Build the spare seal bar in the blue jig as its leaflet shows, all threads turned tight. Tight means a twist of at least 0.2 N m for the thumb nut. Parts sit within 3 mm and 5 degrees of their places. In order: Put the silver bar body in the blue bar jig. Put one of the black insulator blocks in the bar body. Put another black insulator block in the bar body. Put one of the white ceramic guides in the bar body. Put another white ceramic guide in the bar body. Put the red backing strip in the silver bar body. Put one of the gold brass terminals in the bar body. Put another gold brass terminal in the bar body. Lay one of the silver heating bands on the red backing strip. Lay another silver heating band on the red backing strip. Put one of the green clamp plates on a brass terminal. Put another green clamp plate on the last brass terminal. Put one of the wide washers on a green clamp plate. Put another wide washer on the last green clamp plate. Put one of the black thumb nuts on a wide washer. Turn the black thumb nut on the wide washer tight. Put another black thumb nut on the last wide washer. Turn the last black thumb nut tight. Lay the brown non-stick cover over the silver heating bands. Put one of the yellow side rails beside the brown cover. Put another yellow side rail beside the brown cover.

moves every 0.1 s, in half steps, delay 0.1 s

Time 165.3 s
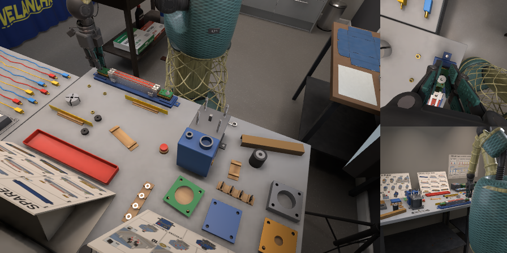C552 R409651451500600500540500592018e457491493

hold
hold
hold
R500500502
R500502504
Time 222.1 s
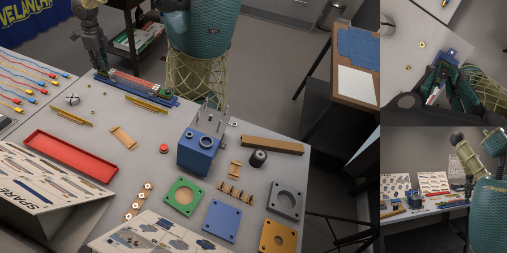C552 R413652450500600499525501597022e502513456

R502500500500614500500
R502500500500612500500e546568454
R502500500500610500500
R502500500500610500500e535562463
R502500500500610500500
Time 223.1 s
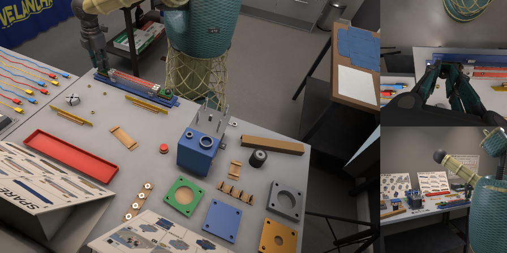C552 R413652450500600499572500430022e523546435

R502500500500604500500
R502500500500592500500e511542483
R502500500500552500500
R502500500500516500500
hold
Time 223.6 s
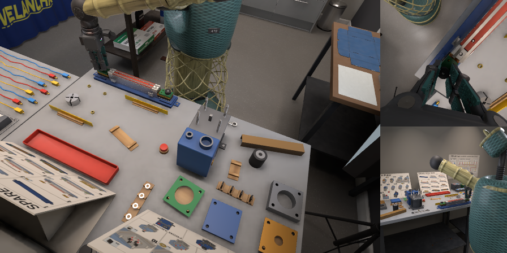C552 R413652450499600500498500400022e526557430

hold
R502500500500498500511
hold
hold
hold
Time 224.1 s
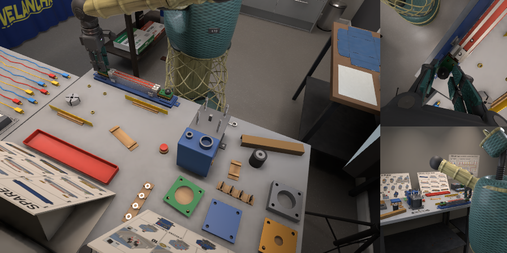C552 R413652450499600500497500400033e527557430

R500500502500488500500
R500500502500448500500e491478509
R500498500500412500500
R500498500500398500500e484454519
R502498502500394500500e484456519
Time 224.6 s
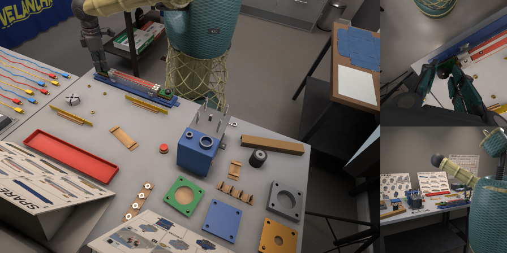C552 R413652450500600500542500409033e525552432

R502498500500394500500
R500498500502394500500e480450524
R500498502502392500500e478452526
R500500500500392500500
R500500500500392500500e471444532
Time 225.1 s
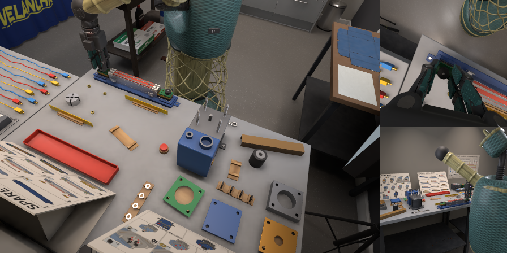C552 R413652450500600500599500488033e520539438

R500498500500394500500
R502498500502394500500e467444535
R502498500500390500500e463442539
R500498500500388500500
R500498502502386500500
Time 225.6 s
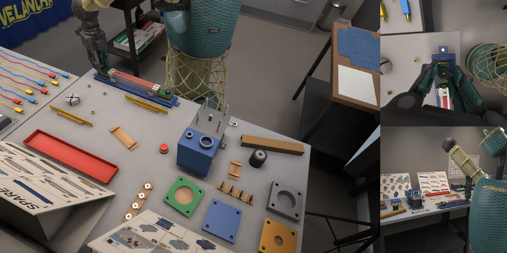C552 R413652450500600499561501579033e510523448

R500498502502384500500e441434557
R500498500500382500500e435438561
R502498500500382500500
R500498500500384500500
R500498500502384500500e420448570
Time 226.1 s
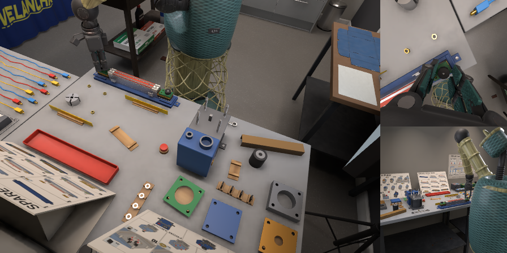C552 R413652450500600500456500590033e493505465

R500500500502382500500e420458568
R502500500500382500500
R502498502500382500500e418470565
R500498502500384500500
R500500500500384500500
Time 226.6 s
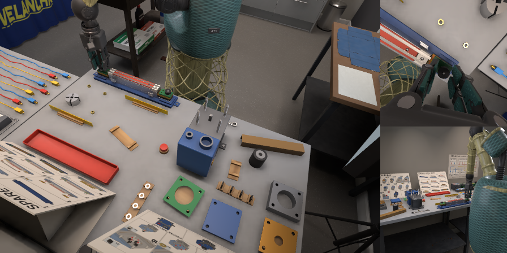C552 R413652451500600500401500510033e470493484

R500500500502384500500
R500498500502384500500e433494553
R502498500500384500500
R502500500500390500500e440500547
R500500500500396500500e468500521
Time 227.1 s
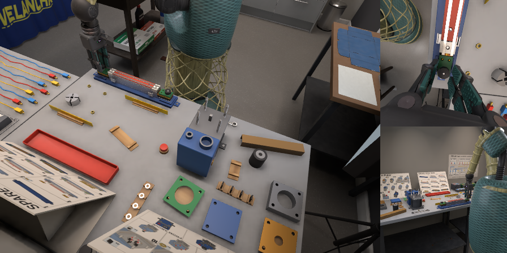C552 R413652450500600500456499410033e449490500

R500500500500398500500e492500505
R502498500502398500500e500500500
R502498502502418500500e502500500
R500500500500458500500
hold
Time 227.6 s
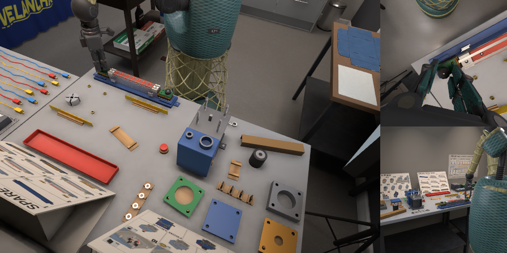C552 R413652450500600500539500408033e445491503

hold
hold
R502498502500500500467
hold
hold
R500500500
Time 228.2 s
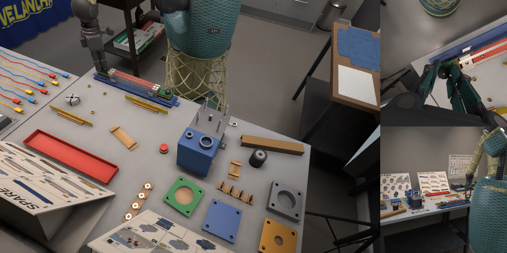C552 R413652450500600500541500409023e445491503

R500500500500524500500
R500500500500570500500e549498464
R500500500500606500500
R502500500500618502500e579504438
R500500500500618502500
